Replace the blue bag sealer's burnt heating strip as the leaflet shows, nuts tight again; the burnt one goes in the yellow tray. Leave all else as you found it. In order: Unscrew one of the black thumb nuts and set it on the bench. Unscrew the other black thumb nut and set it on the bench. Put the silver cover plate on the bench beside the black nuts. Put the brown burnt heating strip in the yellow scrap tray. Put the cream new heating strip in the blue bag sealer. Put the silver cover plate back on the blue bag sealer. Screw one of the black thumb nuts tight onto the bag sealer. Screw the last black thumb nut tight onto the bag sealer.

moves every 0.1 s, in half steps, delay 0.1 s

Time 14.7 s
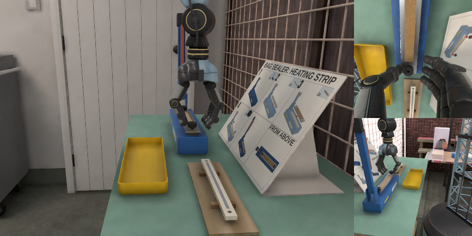C515 R510557455501600500600499509046t500463676i530532678m500532678r470532678e474377456

R479500496501506490500t500501499i500495500m500496500r500496500
R492502498501518497500m500495500r500496500
R501502502500548500500t500506499i500498500m500499500r500499500
R499502503498576501500t500517496i500494498m500494498r500494498
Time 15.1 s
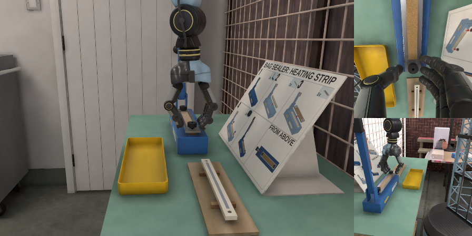C515 R507557454506600500600494499041t500464676i530527678m500528678r470528678e478374449

R499498506500588500500t500503500i500499500m500499500r500499500
R500500504500588500500t500502500i500499500m500498500r500498500
R504500500500584500500t500501502i500497501m500498501r500498501
R501500502500582500500m500497501r500497501e438534567
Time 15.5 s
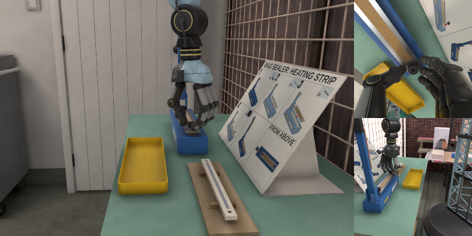C515 R507557454505600497580494440032t500471675i530525678m500526677r470526677e466378464

R498500501500560500500i500495500m500496500r500496500
R500500500499528498500t500505500m500495500r500496500
Rt500505498i500498499m500497499r500498499
Rt500514495i500494498m500493498r500494498
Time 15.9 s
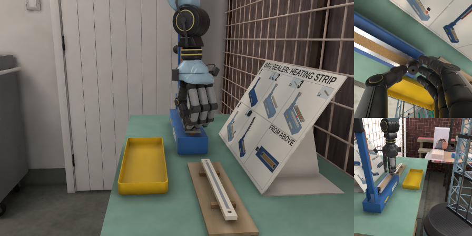C515 R507557454504600495555494416024t500475676i530520678m500522678r470521678e457383473

Rt500522490i500489496m500489496r500490496
Rt500522490i500489496m500487495r500490496
R502498499500502500500t500521492i500491498m500484495r500492498
R502498496500506500500t500518493i500496499
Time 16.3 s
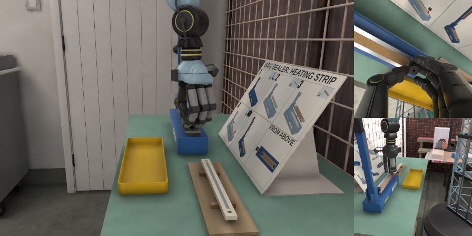C515 R507558455504600495555494417021t500480674i530510674m500524678r470512674e457383474

R502498496500508500500t500516494i500499500m500484495r500499500
R502498496500498500500t500513495i500502501m500487496r500502501
R502498496500480500500t500509497i500504502m500489497r500504502
R502498496500452500500t500506498i500505502m500490498r500505502
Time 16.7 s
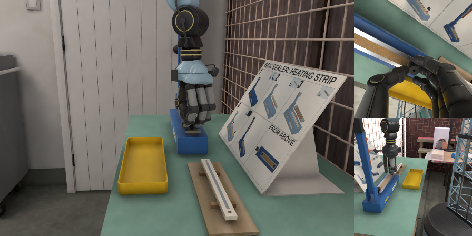C515 R507557455504600495555493417021t500480674i530509674m500524678r470511674e457384474

R501498494500430500500t500505499i500505502m500492498r500505502
R501498494501420502500t500503499i500505501m500493498r500504501
R501500494501418502500t500502499i500504501m500494498r500504501
R501500494500416500500
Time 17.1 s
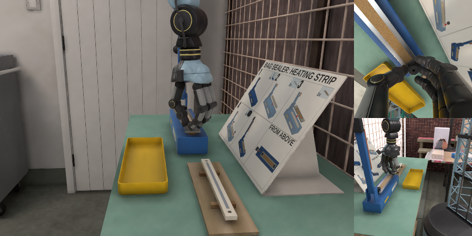C515 R507557454505600497588494452023t500478675i530515676m500524678r470516676e465379466

R500500496500408500500t500504498m500493498
R500500496500398500500t500508498i500499500m500492498r500499500
R502500496500392500500t500512496i500496499m500489497r500496499
R502498496501388502500t500513496r500495499
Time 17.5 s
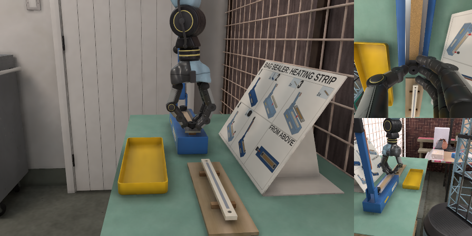C515 R507557454506600501598494519022t500478675i530516677m500523678r470517677e478375450

R502498496501384502500i500496499m500488496
R504500495501382502500t500509497i500499500m500489497r500498500
R505500497500384500500t500505498i500501500m500490497r500501500
R503500498500384500500t500503500i500503501m500491498r500503501
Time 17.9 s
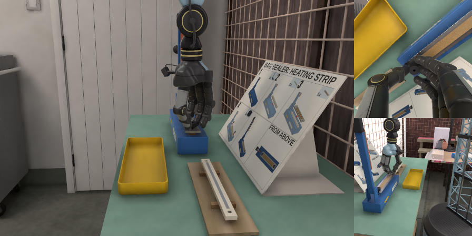C515 R507557454503600505552494585022t500479675i530512676m500525679r470513676e486374439

R504500500500384500500t500501500i500504501m500492498r500504501
R504500500501384502500t500501500m500493498
R503500498501386502500t500501500i500503501r500503501e516504476
R502500499500386500500m500494499
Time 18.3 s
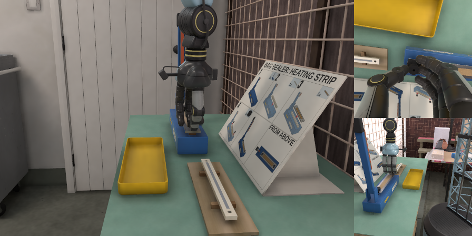C515 R507557454498600506471494596023t500478676i530515677m500524679r470517677e490374433

R503500501500382500500
R503500501500384500500t500501500
R502500499500386500500m500495499
R500500500500386500500t500500499r500501500
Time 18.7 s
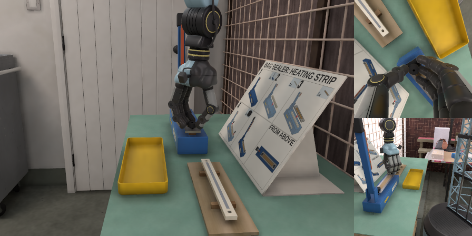C515 R508557454495600503410494542024t500477676i530517677m500524679r470518677e492375429

R500500500498408501500i500501501
R502498499498452501500
R500498500500486500500t500502499m500495498
Rt500505499i500498499m500493498r500499500
